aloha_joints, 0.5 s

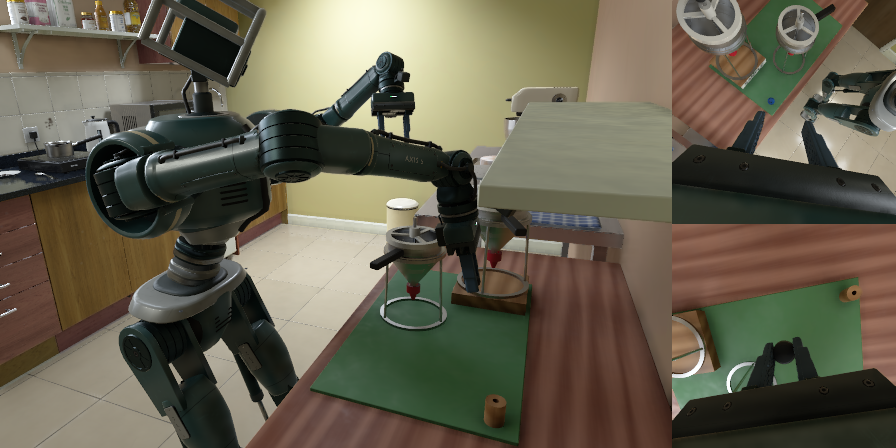R joints 106 1 -115 65 104 -68 58, 573 22 168, 23 1 -97, 6 -100 0, 26. L joints 104 98 -66 108 124 -107 -40, 303 415 363, 21 -43 -88, -90 -44 0, 52. Torso joints 406. Base. Camera 669 -773 533, -40 86 -31, 91 41 -3
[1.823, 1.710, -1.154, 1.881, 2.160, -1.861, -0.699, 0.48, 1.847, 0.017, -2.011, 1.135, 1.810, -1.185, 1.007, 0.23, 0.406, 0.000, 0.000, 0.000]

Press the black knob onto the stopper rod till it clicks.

[1.823, 1.711, -1.155, 1.883, 2.160, -1.859, -0.700, 0.48, 2.000, -0.031, -1.877, 1.292, 1.886, -1.255, 0.918, 0.15, 0.407, 0.000, 0.000, 0.000]
